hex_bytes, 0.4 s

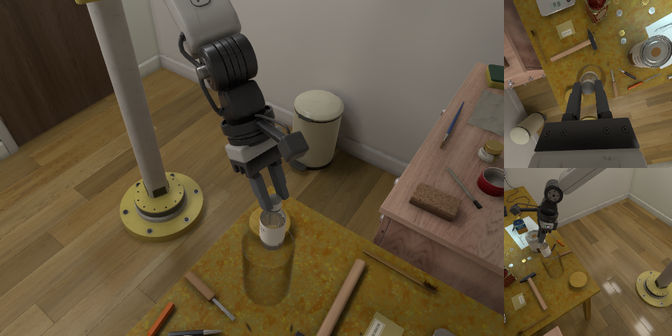R 27 406 334, 30 88 -36, -77 0 -64, 20. Camera 1338, 0 72 69, 100 1 0

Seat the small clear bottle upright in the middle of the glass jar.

649803B19800800800C6E
